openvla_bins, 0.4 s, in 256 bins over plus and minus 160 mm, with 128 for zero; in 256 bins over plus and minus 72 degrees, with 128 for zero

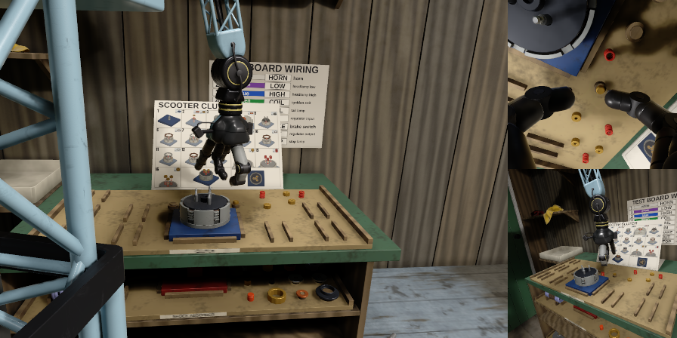R -68 31 985, -5 96 29, -53 -27 81, 33, tips 0 -32 157, 30 123 159, 0 24 160, -30 124 157. Camera 405, 4 -96 -28

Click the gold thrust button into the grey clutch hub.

136 132 148 128 128 128 42 128 130 128 128 127 128 128 125 127 128 126 130
